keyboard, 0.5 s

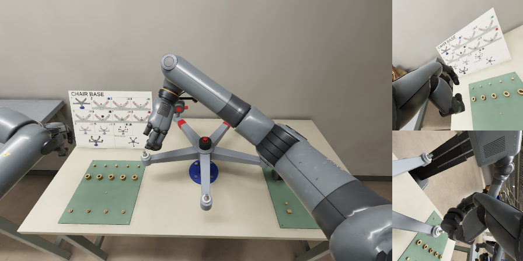R -140 418 407, -50 87 1, -4 -1 -100, 42, tips 17 17 123, 26 76 124, 6 76 125, -14 43 56. L -439 455 400, 0 100 1, 34 1 -94, 10, tips 18 -28 108, 26 -65 109, 6 -43 75, -13 -41 67. Base. Head -10 43. Camera 715, 0 68 73, 100 0 0

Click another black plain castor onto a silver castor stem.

R> a26 f18 w5 q2 x14
